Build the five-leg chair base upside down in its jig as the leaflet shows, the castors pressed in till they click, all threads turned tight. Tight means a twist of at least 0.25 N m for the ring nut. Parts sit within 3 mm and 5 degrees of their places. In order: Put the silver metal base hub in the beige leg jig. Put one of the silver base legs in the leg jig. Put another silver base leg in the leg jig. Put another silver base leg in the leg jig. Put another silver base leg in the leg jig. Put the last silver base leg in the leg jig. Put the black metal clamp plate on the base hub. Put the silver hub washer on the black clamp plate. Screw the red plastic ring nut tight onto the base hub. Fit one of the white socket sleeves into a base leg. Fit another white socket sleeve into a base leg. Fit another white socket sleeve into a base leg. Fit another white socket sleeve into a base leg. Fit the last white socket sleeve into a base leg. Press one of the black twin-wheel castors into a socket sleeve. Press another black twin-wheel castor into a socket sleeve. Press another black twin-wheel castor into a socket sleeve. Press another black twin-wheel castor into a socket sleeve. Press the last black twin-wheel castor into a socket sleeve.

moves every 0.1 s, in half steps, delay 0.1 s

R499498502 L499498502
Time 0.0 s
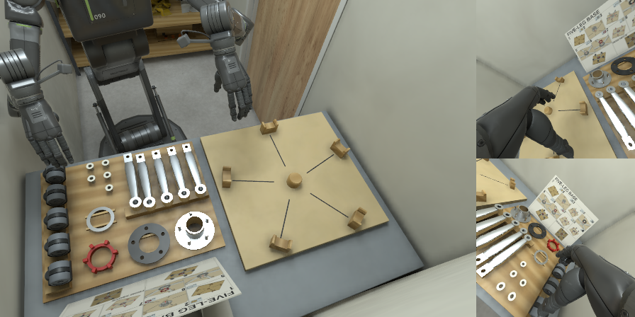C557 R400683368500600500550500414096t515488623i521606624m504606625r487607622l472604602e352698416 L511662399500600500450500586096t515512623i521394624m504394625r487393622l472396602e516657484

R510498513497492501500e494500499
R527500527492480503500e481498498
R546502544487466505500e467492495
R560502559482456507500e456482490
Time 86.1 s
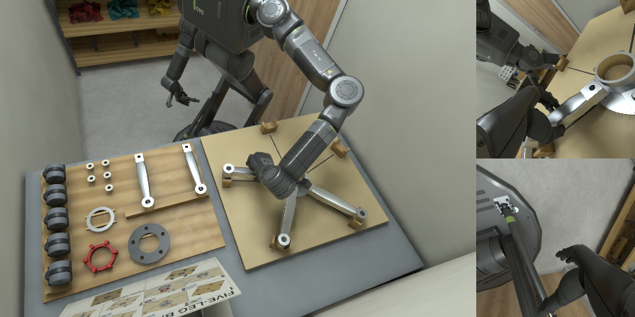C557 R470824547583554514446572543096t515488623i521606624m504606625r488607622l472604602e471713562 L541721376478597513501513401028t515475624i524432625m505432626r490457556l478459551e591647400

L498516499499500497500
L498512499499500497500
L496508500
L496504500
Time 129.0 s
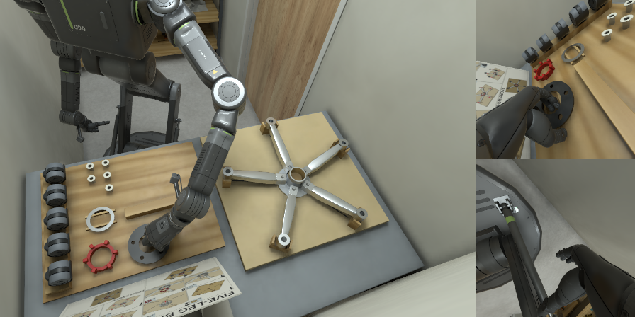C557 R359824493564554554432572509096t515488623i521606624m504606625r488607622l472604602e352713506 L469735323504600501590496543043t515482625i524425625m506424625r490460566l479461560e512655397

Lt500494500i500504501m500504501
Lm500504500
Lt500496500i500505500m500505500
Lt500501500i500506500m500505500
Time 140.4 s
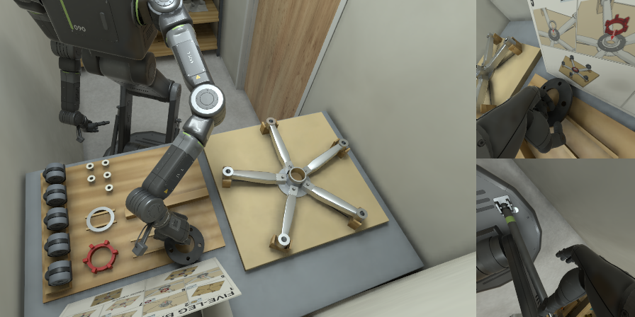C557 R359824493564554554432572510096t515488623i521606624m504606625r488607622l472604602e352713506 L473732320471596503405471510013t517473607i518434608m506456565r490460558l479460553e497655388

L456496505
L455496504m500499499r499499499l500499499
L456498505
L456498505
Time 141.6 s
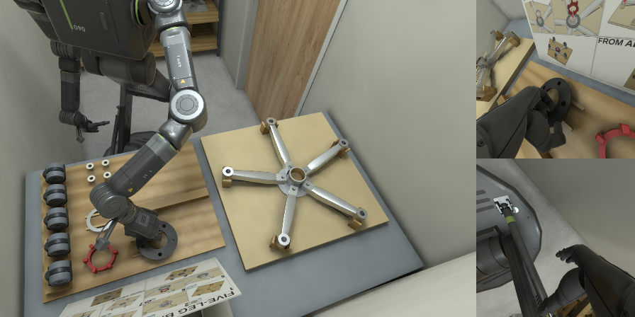C557 R359824493564554554432572510096t515488623i521606624m504606625r488607622l472604602e352713506 L454733322477597502403477510014t517473607i518434608m506455563r490457555l478458551e485657384

L494512499497502477500
L496512500498500480500
L495512502498500480500
L497506503498500484500
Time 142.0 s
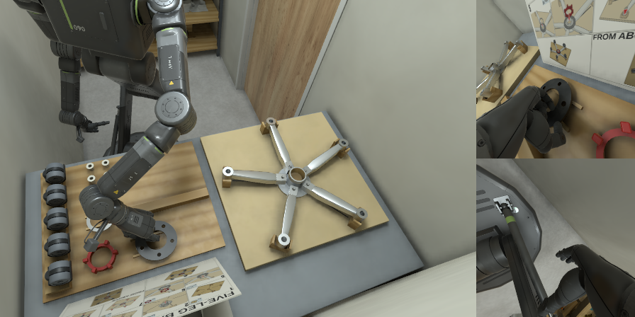C557 R359824493564554554432572510096t515488623i521606624m504606625r488607622l472604602e352713506 L454737322495600500401495510014t517473607i518434608m506455562r490457555l478458551e474660382

L497502501
hold
hold
Lt500494498i501508497
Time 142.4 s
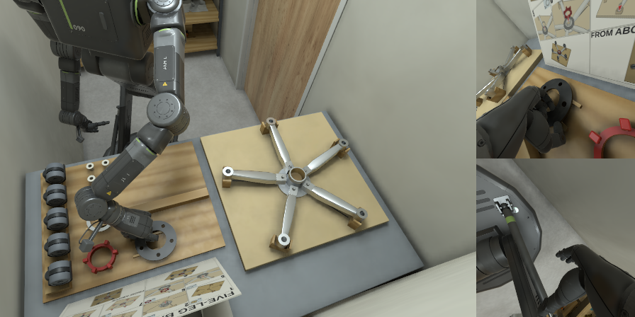C557 R359824493564554554432572509096t515488623i521606624m504606625r488607622l472604602e352713506 L453738322500600500401500510014t517473607i518434608m506455563r490457555l478458551e473660382

Lt500498499i500503499
Lt500501500i500499500
L500500500t500502500
Lt500502500i500499500
Lt500503500i500498499
Lt499506500i499494499m500501502r500501501l500501501
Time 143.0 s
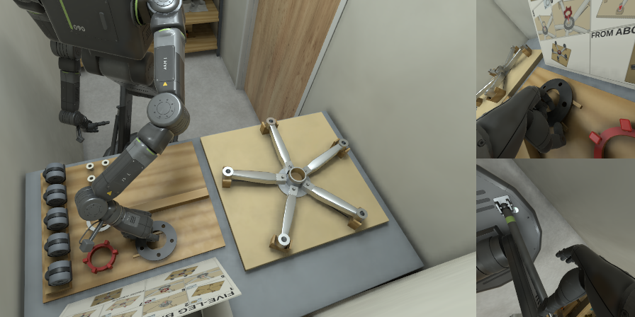C557 R359824493564554554432572509096t515488623i521606624m504606625r488607622l472604602e352713506 L453738322500600500401500510017t517475607i518432609m506455562r490457555l478458551e473660382

Lt498510501i499492499m500501506r500503503
Lt499506500m500502507r500501505l501502505
Lt499503500m500501507r500501504l501501503
Lt500501500m500500505r500501506l501501506
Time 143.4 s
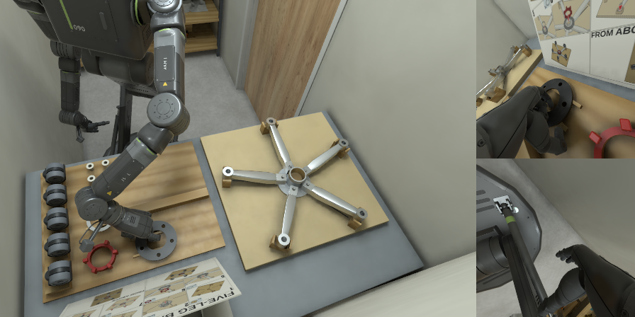C557 R359824493564554554432572509096t515488623i521606624m504606625r488607622l472604602e352713506 L453738322500600500401500510028t516484607i517424607m506457569r490459559l478460554e473660382

Lm500499504
Lr500500504l500501504
Lr500500502
Lt501499499
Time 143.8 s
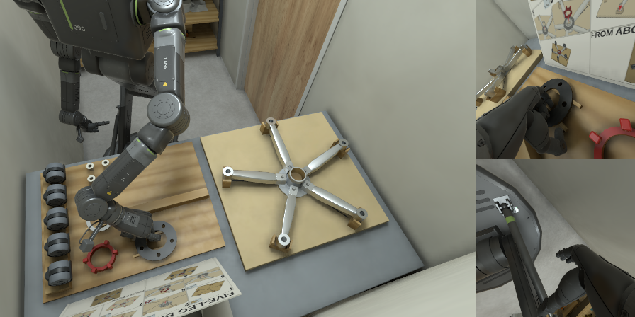C557 R359824493564554554432572509096t515488623i521606624m504606625r488607622l472604602e352713506 L453738322500600500401500510029t516484607i516423607m506456574r490460565l479461559e473660382

L500496500
L500488500
L501478498t500499500
L500466500
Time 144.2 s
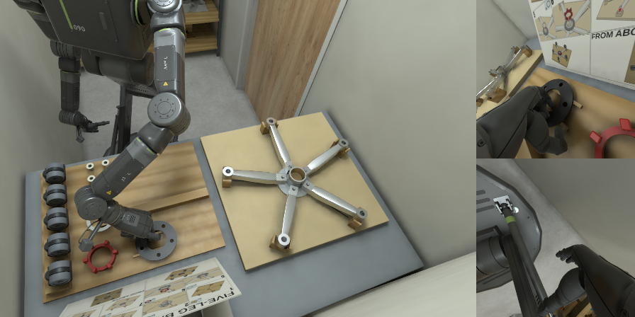C557 R359824493564554554432572509096t515488623i521606624m504606625r488607622l472604602e352713506 L453736322500600500401500511028t516483606i516423607m506456574r490460566l478461560e473660382

L500456500
L500450500
L500452500e514470493
L500464500
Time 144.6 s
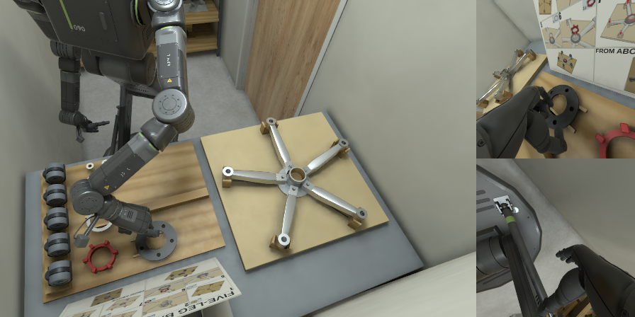C557 R359824493564554554432572509096t515488623i521606624m504606625r488607622l472604602e352713506 L453727322500600500401500511027t516482607i516423607m506456574r490460566l478461560e476656382

L500474500
L500486500
hold
hold
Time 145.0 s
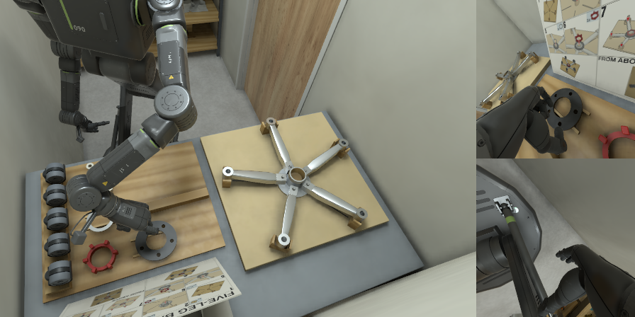C557 R359824493564554554432572509096t515488623i521606624m504606625r488607622l472604602e352713506 L453723322500600500401500510027t516482607i516423607m506456574r490460566l478461560e478652381

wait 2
Lt500501501i500499502m500500501
Lt501505508i500493510m499499512
Lt502514515i502482516m498488532
Lt499523515i505478513m499459546
Lt500523507i506482505m501446535
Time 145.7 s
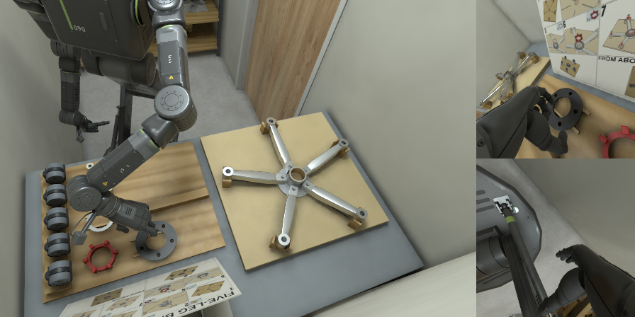C557 R359824493564554554432572509096t515488623i521606624m504606625r488607622l472604602e352713506 L453723322500600500401500510048t518493619i517408622m505450600r490460566l478461560e478652381

Lt500514501i505491501m502457516
Lt499507499i503496500m502474502
hold
Lm500495499
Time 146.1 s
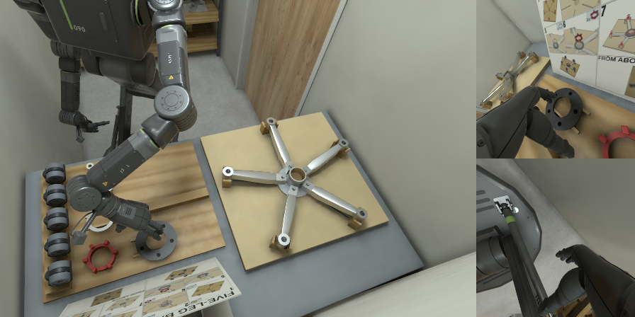C557 R359824493564554554432572509096t515488623i521606624m504606625r488607622l472604602e352713506 L453723322500600500401500510096t516512623i524394624m506396626r490460566l478461560e478652381

L500496500500504500500t499490502i500505501m500507500
L504492500500514500500t499488502i500509501m500512500
L508486501500526500500t500488501i500510500m500512500
L511482500500538500500t500490500i500507499m500511500
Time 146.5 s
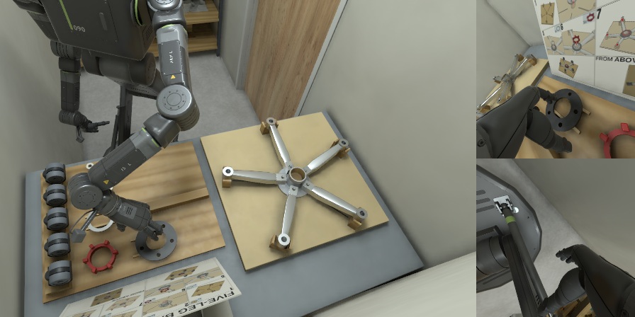C557 R359824493564554554432572510096t515488623i521606624m504606625r488607622l472604602e352713506 L454721322500600500402500520080t515501625i523406626m506405625r490460566l478461560e482651381

L513480501499548502500t500491499i500508499m500512500
L517482501499554502500t500490500i500510500m500512500
L517484501502556501500t500489500i500511500m500511500e562474518
L517484501502556501500t500491500i500510500m500505500e560472522
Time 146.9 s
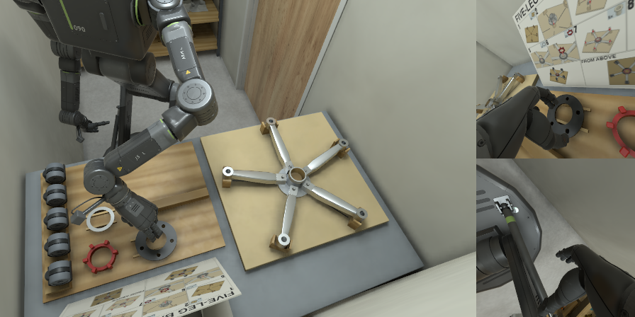C557 R359824493564554554432572509096t515488623i521606624m504606625r488607622l472604602e352713506 L457718322499600500414499551058t515490625i523416626m506418626r490460566l478461560e492648384

L514486502502558501500t500498500i500504500m500504500e561478526
L514488502500558500500t500498500i500503500e563484532
L516490503500558500500t500497499i500502499m500504499e558486532
L517490501501558503500t500499500i500501500m500500499e554486532
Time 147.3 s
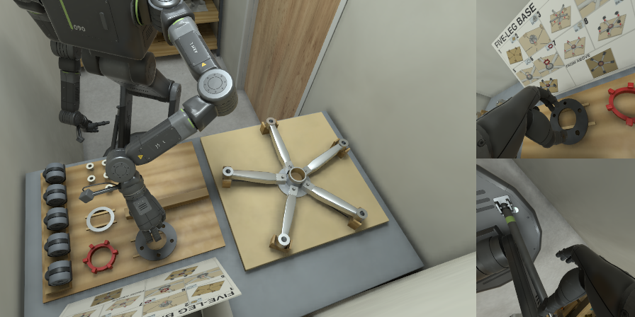C557 R359824493564554554432572509096t515488623i521606624m504606625r488607622l472604602e352713506 L461716323500600501444499583046t515484625i523423626m506424625r490460566l478461560e504643389

L515490500501558503500t500499500m500499500
L514494502502558501500
L514494502500556500500
L515494500500558500500
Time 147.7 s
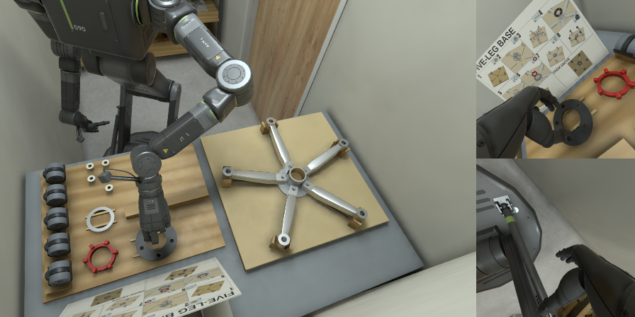C557 R359824493564554554432572509096t515488623i521606624m504606625r488607622l472604602e352713506 L464714323499600502484497599044t515482624i523423626m506424625r490460566l478461560e515640396

L515496500502558501500
L515498500502558501500e522486520
L515498500501558498500
L515500500501560498500
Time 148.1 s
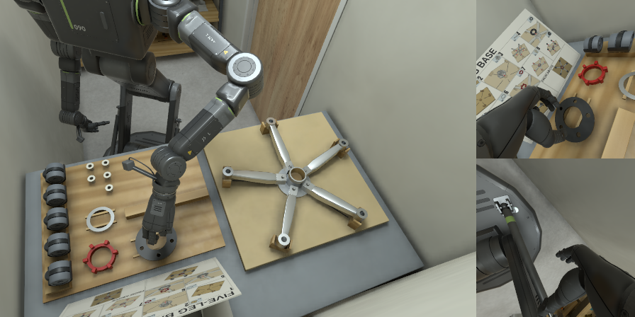C557 R359824493564554554432572510096t515488623i521606624m504606625r488607622l472604602e352712505 L468713324501600503531497595044t515482624i523423626m506423625r490460566l478461560e522638403

L513504501500560500500
L514504502500560500500
L514504502501558498500
L513506501501560498500
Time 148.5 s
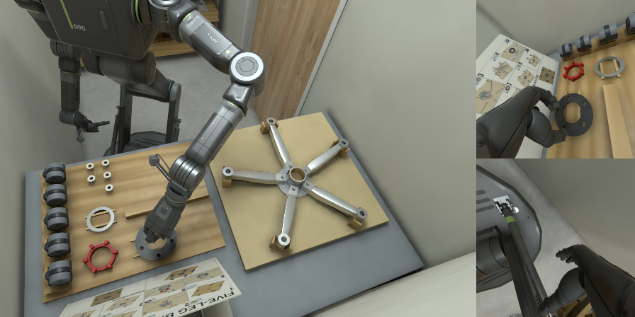C557 R359824493564554554432572509096t515488623i521606624m504606625r488607622l472604602e352712505 L472714324503600503568496573044t515482624i523423626m506423625r490460566l478461560e523640404

L513508501501558498500
L510510502500554500500
L508508501500546500500
L506508501501536498500
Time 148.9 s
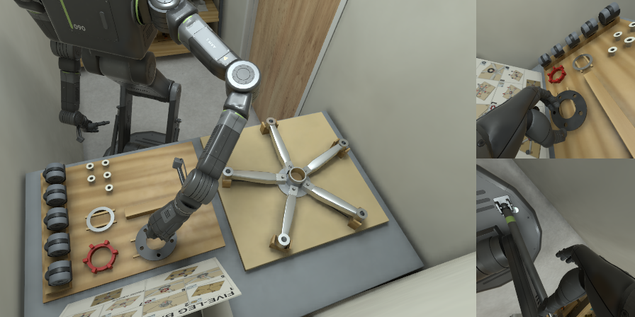C557 R359824493564554554432572509096t515488623i521606624m504606625r488607622l472604602e352712505 L475716324504600502589496545044t515482624i523423626m506423625r490460566l478461560e520645402

L504508500501522498500
L502512501500510500500
L500512500
L498508499
